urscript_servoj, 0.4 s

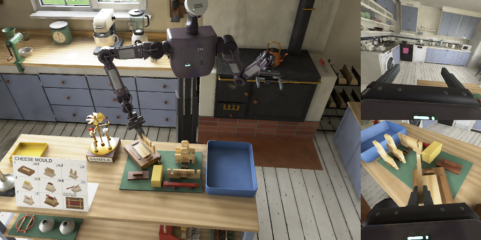R joints 35 93 -111 110 28 8 -119, 317 -353 131, 65 36 -67, 49 -87 0, 12. L joints -8 23 55 136 -68 -7 -116, 468 370 527, 95 -30 -7, -30 -95 4, 110. Torso joints 892. Base. Camera 1654 -300 1409, -75 11 -66, 16 99 -2
servoj([0.6049, 1.6288, -1.9367, 1.9187, 0.4859, 0.1334, -2.0847]) # right
rq_move(228) # right
servoj([-0.1408, 0.4049, 0.9562, 2.3707, -1.1940, -0.1276, -2.0258]) # left
rq_move(0) # left
set_torso([0.892])
set_base([0.000, 0.000, 0.0000])

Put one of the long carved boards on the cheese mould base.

servoj([0.5949, 1.6004, -1.9429, 1.8924, 0.5056, 0.1295, -2.0823]) # right
rq_move(255) # right
servoj([-0.1418, 0.4036, 0.9588, 2.3722, -1.1948, -0.1258, -2.0256]) # left
set_base([0.000, 0.000, -0.0001])
